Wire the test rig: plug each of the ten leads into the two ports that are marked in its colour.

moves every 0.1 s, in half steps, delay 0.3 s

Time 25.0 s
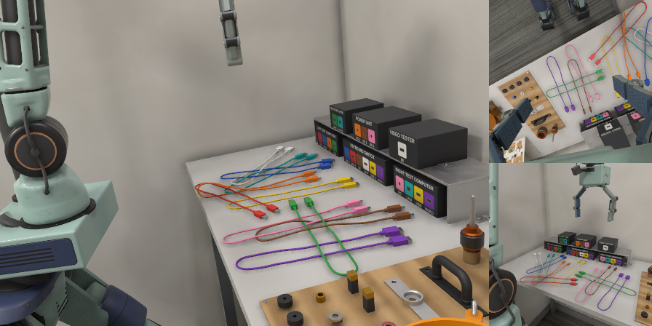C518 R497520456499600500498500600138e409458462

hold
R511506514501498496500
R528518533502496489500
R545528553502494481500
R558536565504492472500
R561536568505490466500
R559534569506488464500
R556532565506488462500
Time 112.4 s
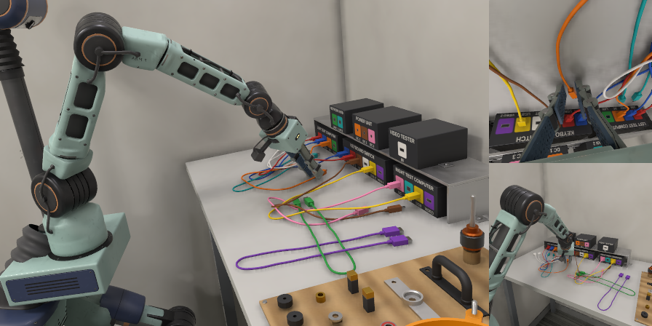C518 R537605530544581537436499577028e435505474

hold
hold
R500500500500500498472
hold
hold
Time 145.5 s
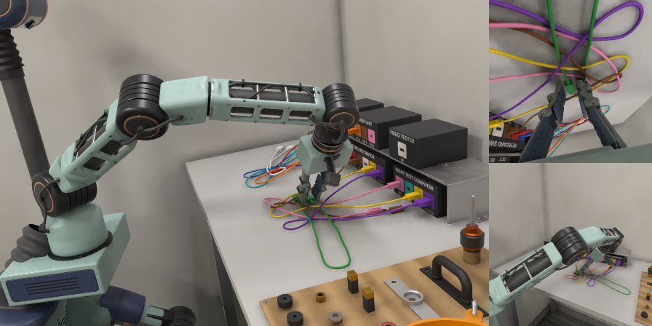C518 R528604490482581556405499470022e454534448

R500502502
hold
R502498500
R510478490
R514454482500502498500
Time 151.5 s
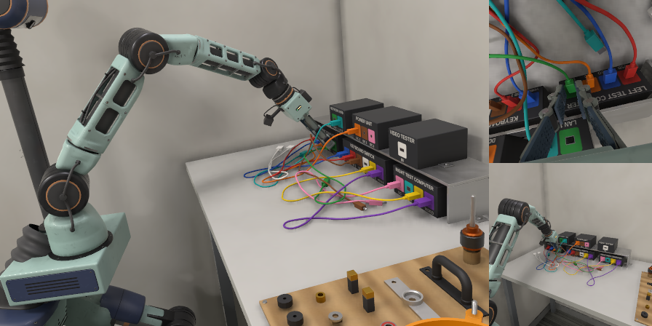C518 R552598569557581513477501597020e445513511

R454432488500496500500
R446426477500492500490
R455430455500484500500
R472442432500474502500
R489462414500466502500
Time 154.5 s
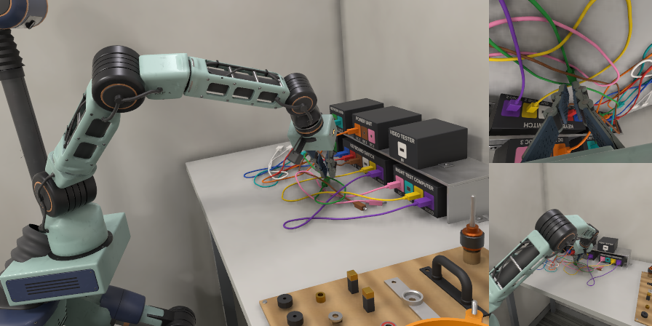C518 R541601513524581553409500542010e444521451

hold
R500502500
R500510500
R500518500
R500514500
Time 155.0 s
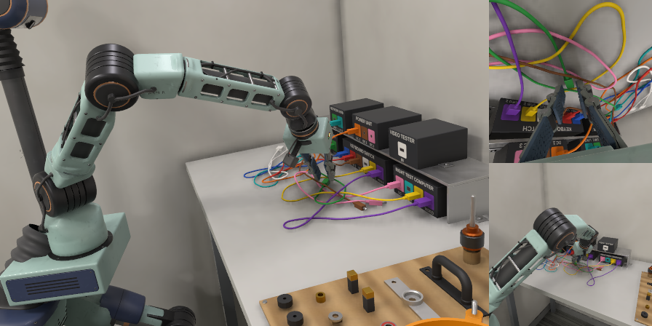C518 R540601513525581553409500542024e442520450

hold
hold
R500500500500500500476
hold
hold
hold
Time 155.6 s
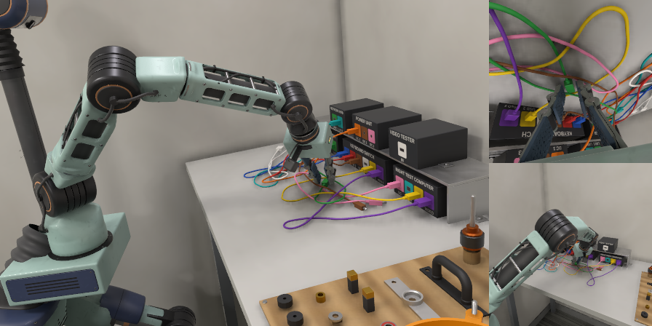C518 R540604513524581553409500542021e443521450

hold
hold
R499500496
R494498483
R487494470
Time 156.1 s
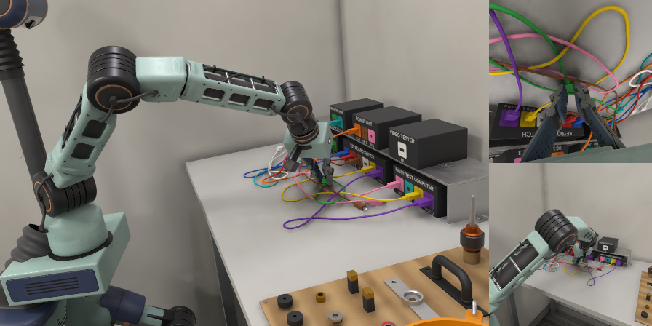C518 R540604513524581553409500542014e443521450

R484476467
R488458474
R493454487
R500460498
R500476502
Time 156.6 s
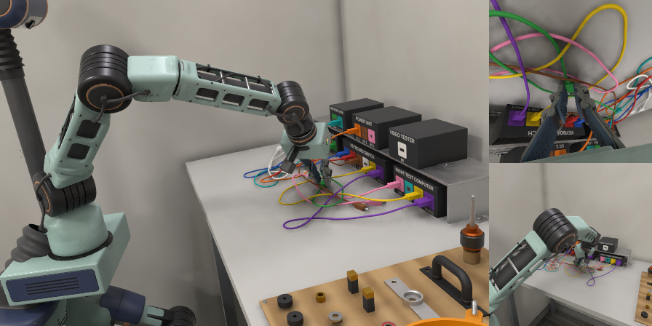C518 R537600507525581553409500542014e438518447

hold
hold
hold
hold
R514498528500502500500
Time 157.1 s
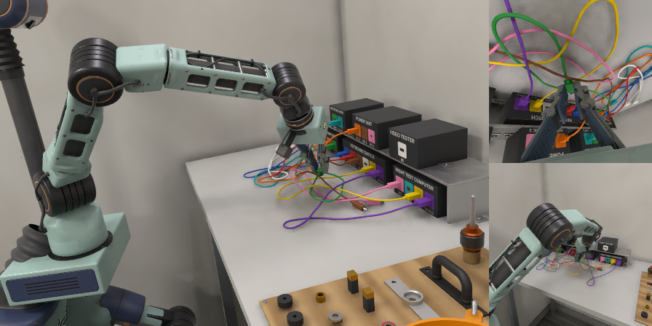C518 R536593506524581553409500542014e437516448

R526490553500506500500
R525464564498516500500
R514434554500528498500
R506420544500536498500
R499424533500538500500
R495444542500538500500
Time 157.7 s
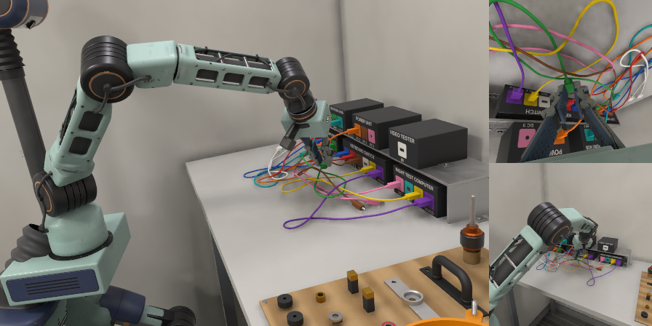C518 R541588516528581551413499550014e438512458

R495468559500538500500
R491486570500538500500
R492492572500538500500
R490494574500538500500
R489496580500538500500
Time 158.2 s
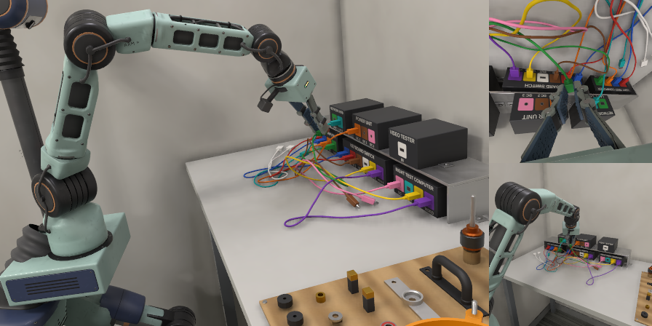C518 R541573530545581537436500577014e427500477

R487496589500538498500
R488498591500536498500
R489518578502526500500
R494538557502516500500
R507530531
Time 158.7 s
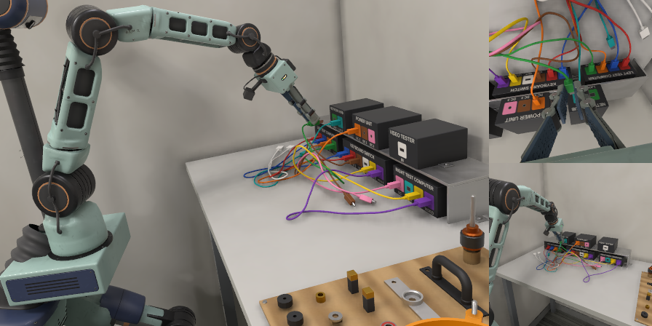C518 R538572554556581517470501595014e426499496

R513510513
R511502502
R504500501
hold
hold
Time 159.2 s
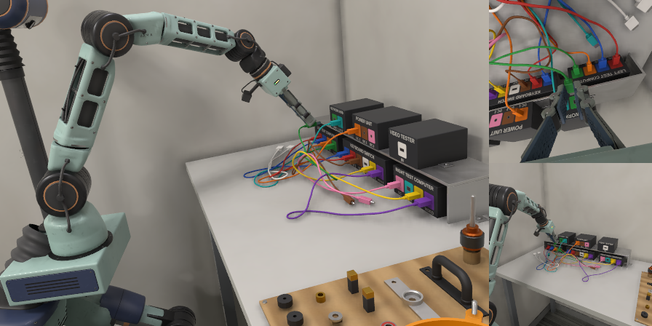C518 R539578562557581513477501597013e430502502

R528498508498500509500
R552496513497500515500
R552502513e564544512
R533500509500500502500e536528506
R526496506
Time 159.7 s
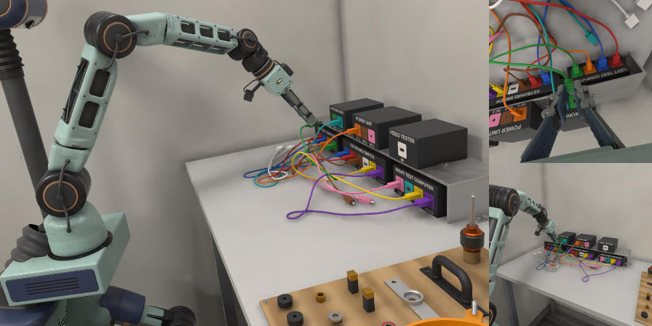C518 R545577563552585512477500597013e438506504

R528498508
R530500507
R530502507
R528502506
hold
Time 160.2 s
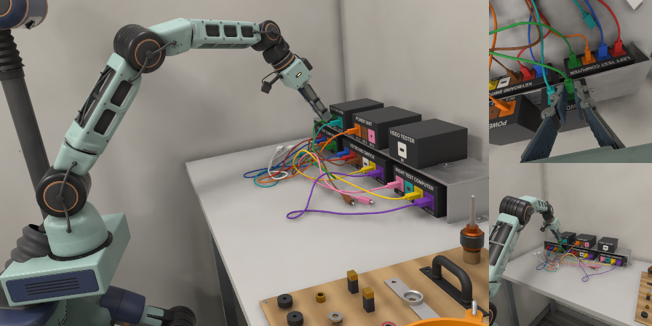C518 R552577565550586512477500597014e446513506

hold
hold
R509500502
R502500500501500494510
R500500500501500496506
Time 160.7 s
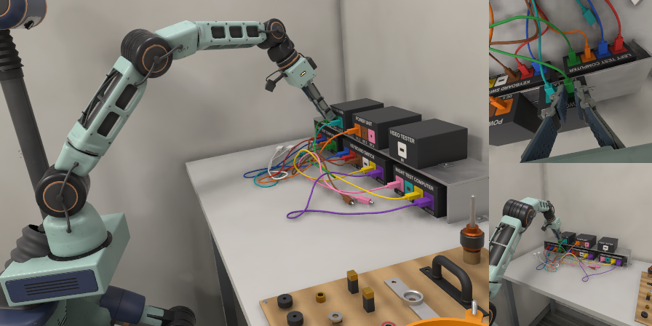C518 R554577565549586512477500597013e447515507

hold
hold
R498496498
R489478496
R477458497
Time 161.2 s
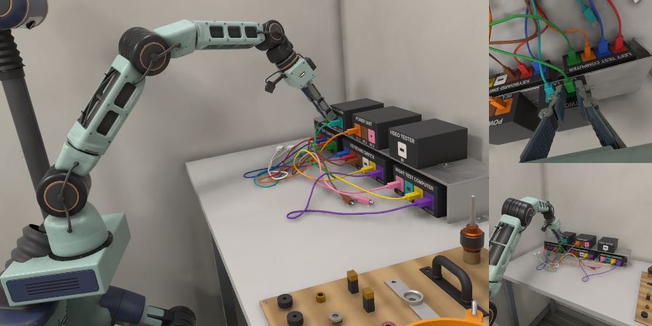C518 R554577565551585512477500597020e446513506

R455452502500492500500
R439464510500482500500
R442496523502474498500
R451528536502468498508
R461544537502466500500
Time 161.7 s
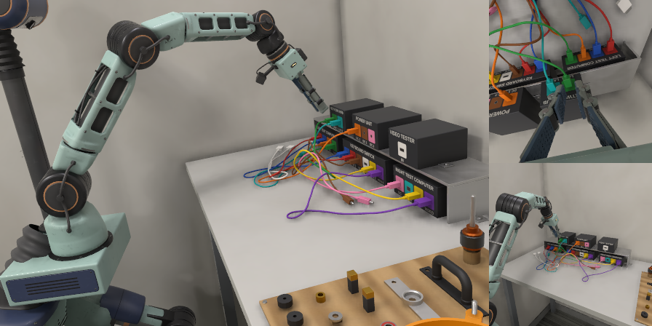C518 R545568566551585515471500596020e438507503

R465540535502466500500
R467538534502464500500
R466538532502464498500
R468538532502464498500
R468536532502466500500
